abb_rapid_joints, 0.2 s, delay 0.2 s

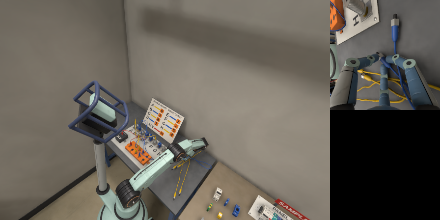R joints 10 58 53 23 96 29, 523 -2 9, -46 45 -76, 54 -53 -65, 18, tips 0 -25 147, 12 4 146, -13 4 146. Torso joints 262. Base. Camera -209 -363 1191, 60 48 -64, 67 -74 7
MoveAbsJ [10.0,58.0,52.7,23.0,95.8,29.3], vmax, fine, tool0;
g_MoveTo 18.1;
Set_thumb [0.0,-24.6,146.6];
Set_index [12.2,3.9,145.8];
Set_middle [-13.0,4.4,145.5];
Set_torso [262.1];
Set_base [0.0,0.0,0.0];

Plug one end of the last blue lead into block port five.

MoveAbsJ [10.1,54.4,54.6,23.0,97.4,29.9], vmax, fine, tool0;
g_MoveTo 3.8;
Set_thumb [0.0,-24.7,146.6];
Set_index [3.3,4.8,142.6];
Set_middle [-5.8,6.3,143.5];
